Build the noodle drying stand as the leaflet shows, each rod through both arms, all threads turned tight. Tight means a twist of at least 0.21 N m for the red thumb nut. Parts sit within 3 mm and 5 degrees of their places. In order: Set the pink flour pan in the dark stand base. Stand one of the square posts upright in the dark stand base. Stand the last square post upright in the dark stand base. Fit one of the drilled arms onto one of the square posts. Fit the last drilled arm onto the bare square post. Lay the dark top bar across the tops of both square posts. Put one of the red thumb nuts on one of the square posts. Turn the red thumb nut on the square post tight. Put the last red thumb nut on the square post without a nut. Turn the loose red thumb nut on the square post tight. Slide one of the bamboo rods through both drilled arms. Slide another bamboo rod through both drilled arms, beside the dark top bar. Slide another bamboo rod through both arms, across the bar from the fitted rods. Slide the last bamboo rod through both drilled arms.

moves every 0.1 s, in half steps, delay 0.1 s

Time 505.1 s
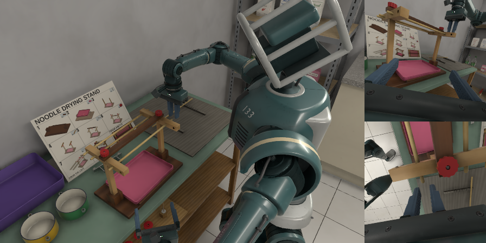C537 R492673489500600500420500559020e542628542 L475701397478486597597504523110e506647306

R516510599
R510526611
R508536616
R505542614
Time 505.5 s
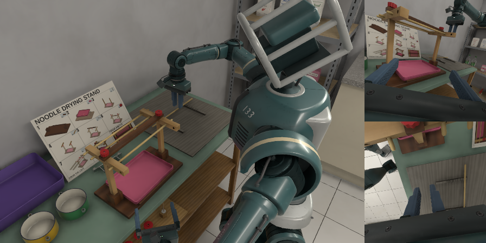C537 R495676510500600500420500559020e558627548 L475701397478486597597504523110e506647306

R505546612500502500500
R507546612
R508548611499504502500
R510548609499504504500
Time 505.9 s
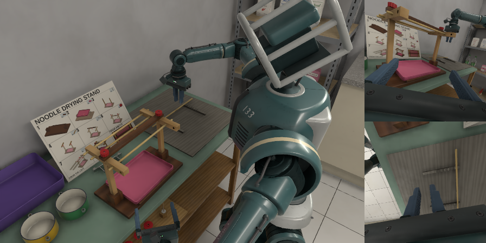C537 R497685534500600499420501560020e569626549 L475701397478486597597504523110e506647306

R514548610499504504500
R516548609500504506500
R520550608500504508500
R522548608501502512500
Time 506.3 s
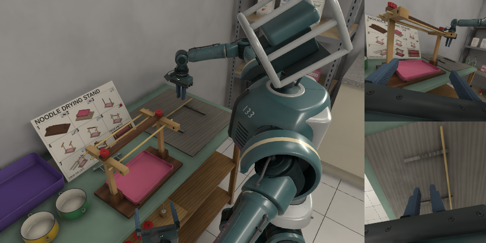C537 R500696557497600498422499563020e575626550 L475701397478486597597504523110e506647306

R526546609504502514500
R532544607505502517500
R538542606505500519500
R544540604506498523500
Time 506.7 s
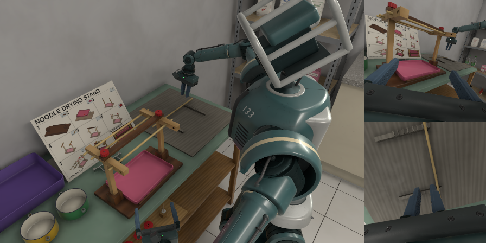C537 R506705580486599500423490563020e578627550 L475701397478486597597504523110e506647306

R552536602509496525500
R558532596509496525500
R556526578508496523500
R546520558507496519500
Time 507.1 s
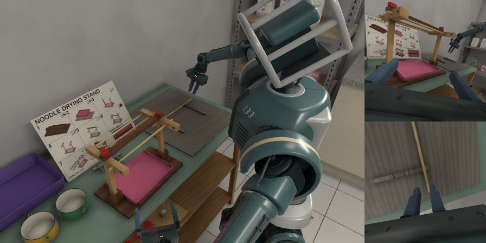C537 R517713600470595504425474561020e580627549 L475701397478486597597504523110e506647306

R523520533505496513500
R504524514
R494520502
R496508501501500502500
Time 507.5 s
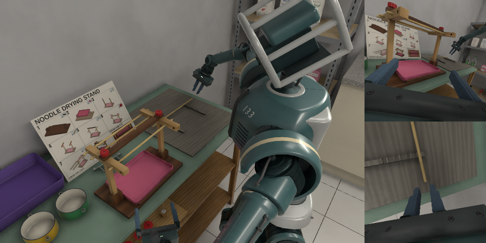C537 R522717607463593505426467558020e580629549 L475701397478486597597504523110e506647306

hold
R500498500500500500500
hold
hold
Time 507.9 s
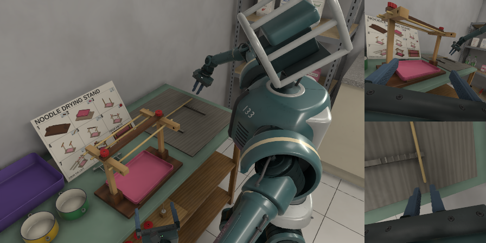C537 R521717607462592506426466558020e579630549 L475701397478486597597504523110e506647306

R492518500
R484536500
R481546499
R484540502
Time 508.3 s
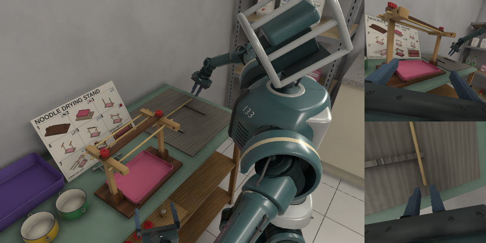C537 R519722607462592505426466558020e577633549 L475701397478486597597504523110e506647306

R486532502
R488528501
R490522503
R494514502
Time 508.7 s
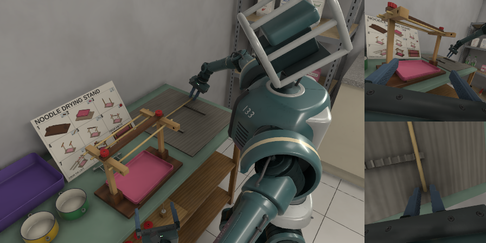C537 R516729607462592505426466558020e571640548 L475701397478486597597504523110e506647306

R498506501
hold
hold
R500500500500500500480
hold
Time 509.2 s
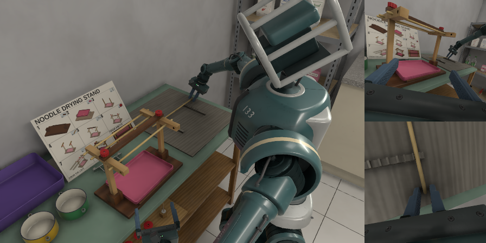C537 R516730607462592506426466558020e569642547 L475701397478486597597504523110e506647306

hold
hold
hold
hold
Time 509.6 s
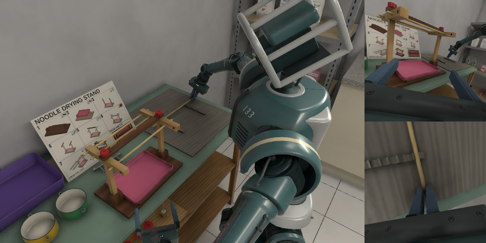C537 R516730607462592506426466558006e569642547 L475701397478486597597504523110e506647306

R500470500
R501438498497500497500
R511410487493502487500
R521402470486502477500
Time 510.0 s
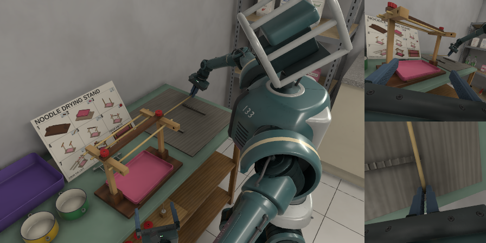C537 R516722607464593505425468558006e572637548 L475701397478486597597504523110e506647306

R537406453481504468500
R550416437478504464500
R559428425474502465500
R563434417473500470500
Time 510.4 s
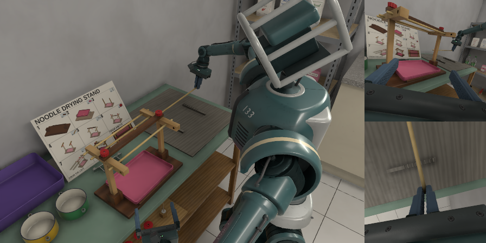C537 R524703596486599493423493564006e581625549 L475701397478486597597504523110e506647306

R564440411474498474500
R563444407476496477500
R562448403477494483500e558470485
R559450402480492489500e565472479
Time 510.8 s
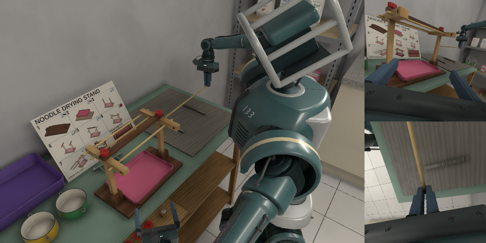C537 R538691578503597477423517562006e592618548 L475701397478486597597504523110e506647306

R557450400486494493500e571466471
R553452401491496496500
R540458409493498498500
R524466417
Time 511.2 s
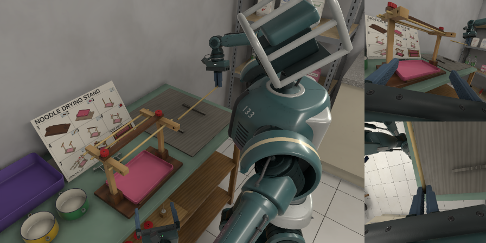C537 R549681559508595470422525558006e607610542 L475701397478486597597504523110e506648306

R504480435
R488490454
R486498477
hold
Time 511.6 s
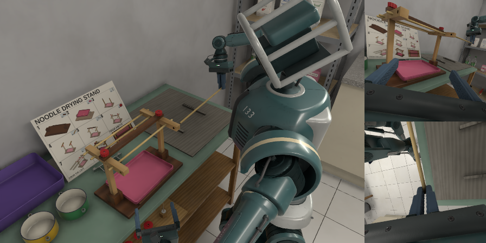C537 R549677547509595469422526557006e614607538 L475701397478486597597504523110e506648306

hold
hold
R499500498
R497500495
R494500491
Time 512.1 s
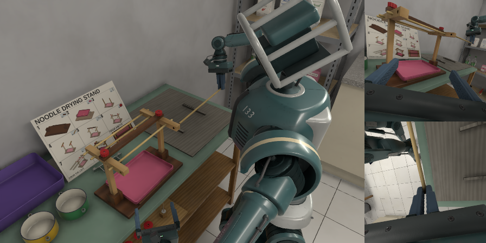C537 R549677546509594468422526557006e613607538 L475701397478486597597504523110e506648306

R491500490
R491500490
R494500491
R494500491
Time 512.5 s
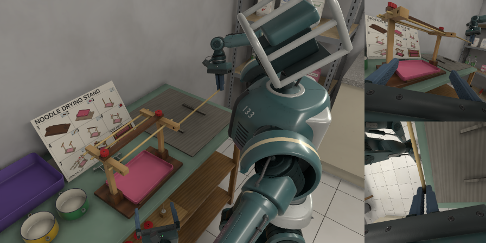C537 R547677544509595468422526557006e612607539 L475701397478486597597504523110e506648306

R493498489
R491498490
R491500490
R494502493
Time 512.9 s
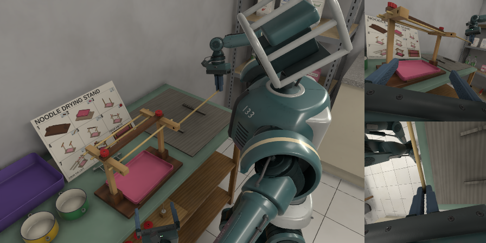C537 R546677542509595469422526557006e612607539 L475701397478486597597504523110e506648306

R497500497
hold
hold
hold
R487500483
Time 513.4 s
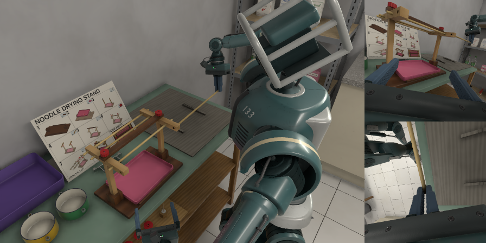C537 R545677541509595468422526557006e611608539 L475701397478486597597504523110e506648306

R474500463
R461500446
R453500438
R446500429
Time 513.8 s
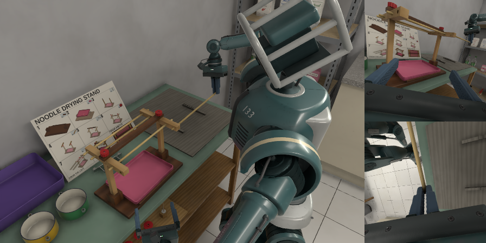C537 R540677535509595469422526557006e609609541 L475701397478486597597504523110e506648306

R445500425
R445500425
R443500426
R443500424
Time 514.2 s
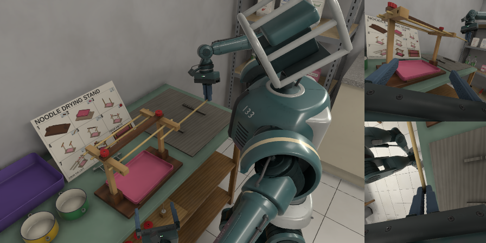C537 R529677519509595469422526557006e598614546 L475701397478486597597504523110e506648306

R443500426
R443500426
R441500426
R444498430e412534502
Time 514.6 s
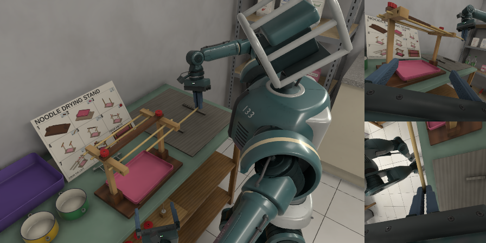C537 R517677504509595469422526557006e582623549 L475701397478486597597504523110e506648306

R452498436e420528496
R462500450
R471502462
R484500479
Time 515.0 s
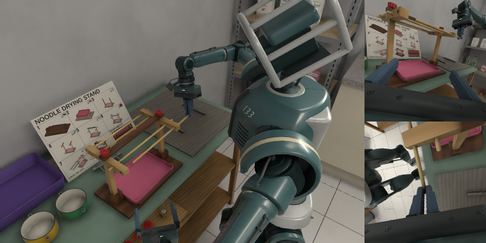C537 R507677490509595469422526557006e565630549 L475701397478486597597504523110e506647306

hold
hold
hold
hold
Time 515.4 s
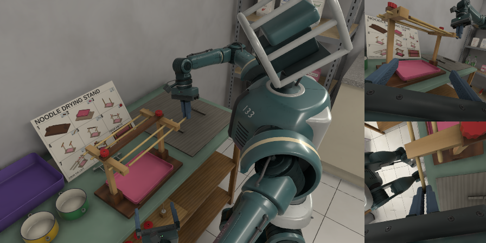C537 R505677487508595468422526557006e562631548 L475701397478486597597504523110e506647306

R498500501
R497500497
R494500491
R493500489
R493500489
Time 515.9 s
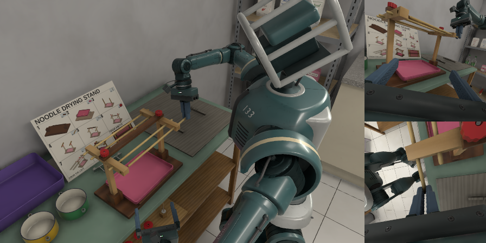C537 R504677486508595468422526557006e561631548 L475701397478486597597504523110e506647306

R494500491
R494500491
R494500491
R493500489
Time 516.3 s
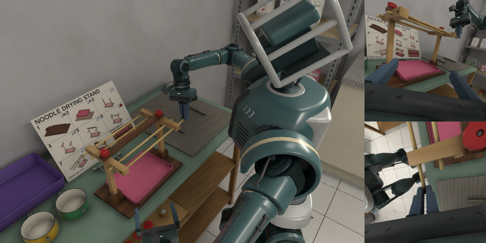C537 R503677484508595468422526557006e558632547 L475701397478486597597504523110e506647306

R494500491
R494500493
hold
hold
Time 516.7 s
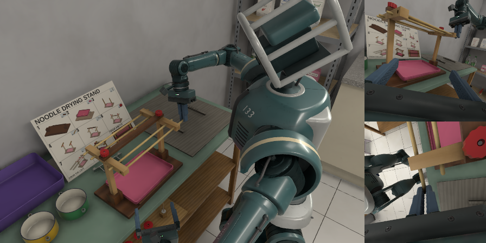C537 R502677483508595468422526557006e556633547 L475701397478486597597504523110e506647306

hold
R494500491
R485500481
R481500474
R481500474
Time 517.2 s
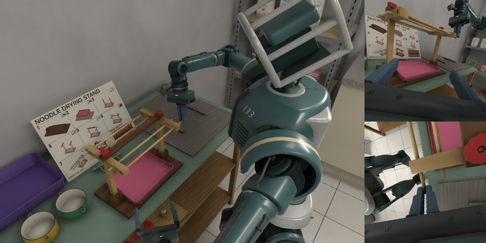C537 R500677481508595468422526557006e553634546 L475701397478486597597504523110e506647306

R485498481
R490498486
R494500493
hold
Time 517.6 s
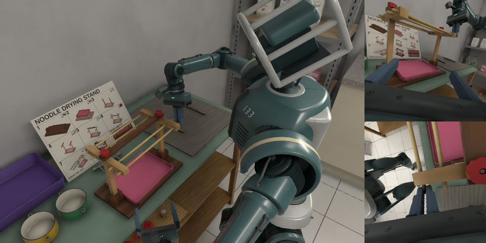C537 R497677476508595469422526557006e548635544 L475701397478486597597504523110e506647306

hold
hold
R500500500500500500514
hold
hold
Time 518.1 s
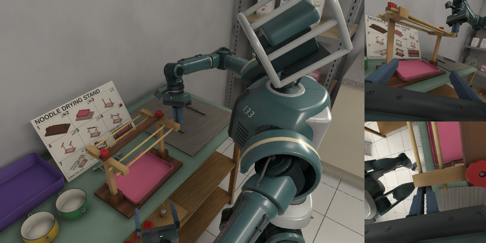C537 R497677476508595468422526557008e548635544 L475701397478486597597504523110e506647306

hold
hold
hold
hold
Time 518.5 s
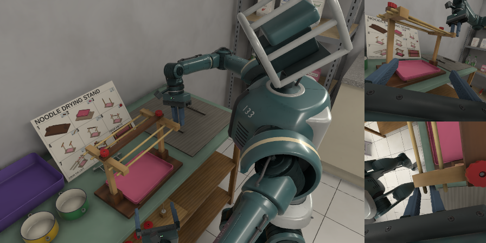C537 R497677476508595469422526557020e548635544 L475701397478486597597504523110e506647306

R511486520
R523470541500500500540
R532450558504500499540
R535436563505498497540
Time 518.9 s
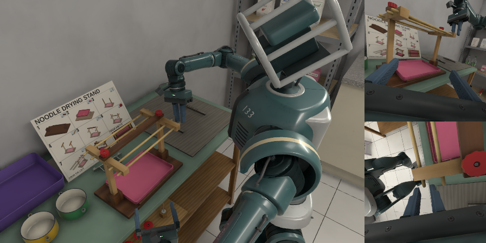C537 R499674480508595468422526557025e552633545 L475701397478486597597504523110e506647306

R532428558503498497536
R525430549498500501500
R518442537
R512460524496502501500
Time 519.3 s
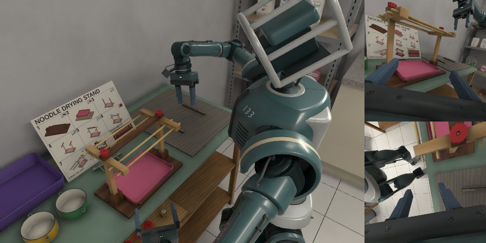C537 R505660492509595470422526557061e561627548 L475701397478486597597504523110e506647306

R507480511
hold
hold
hold
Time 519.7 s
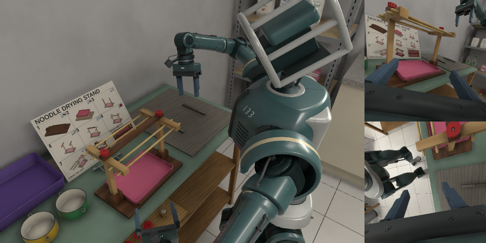C537 R507654495508594468423526558070e565625549 L475701397478486597597504523110e506647306

hold
hold
hold
hold
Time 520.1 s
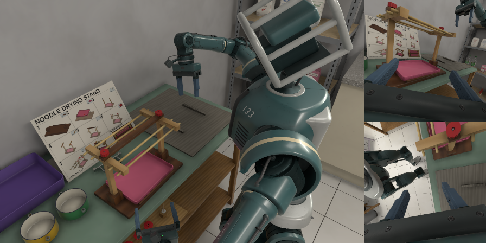C537 R507654495508594468423526558070e564625549 L475701397478486597597504523110e506647306

hold
hold
hold
hold
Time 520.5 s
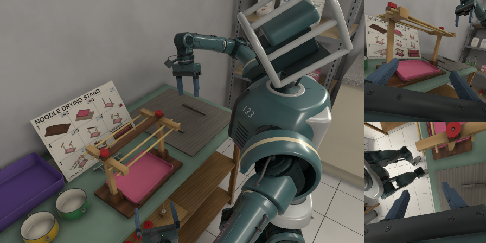C537 R507654495508594468423526558070e564625549 L475701397478486597597504523110e506647306

done
